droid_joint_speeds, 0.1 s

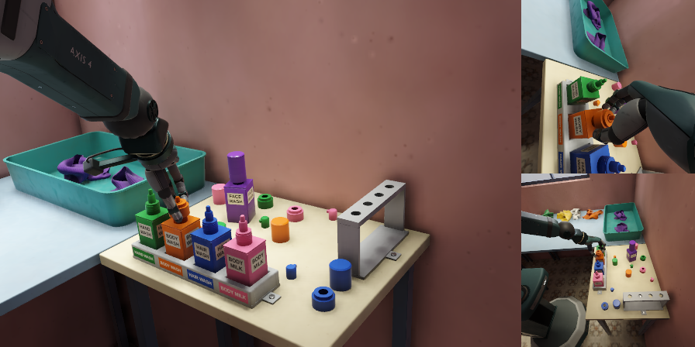R joints -27 5 118 18 -21, 508 231 919, 16 -16 -97, 73 69 1, 40, tips 15 19 125, 24 74 126, 6 74 125. Torso joints 469. Base. Camera 7 -395 1269, 71 61 -35, 63 -78 -7

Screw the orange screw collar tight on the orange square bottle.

[-0.11, -0.16, 0.54, -0.99, -1.64, 0.59, 0.000, 0.013, 0.000, 0.000, 0.000, 0.000, 0.000, 0.000, 0.000, 0.000, 0.000, 0.000, 0.00]
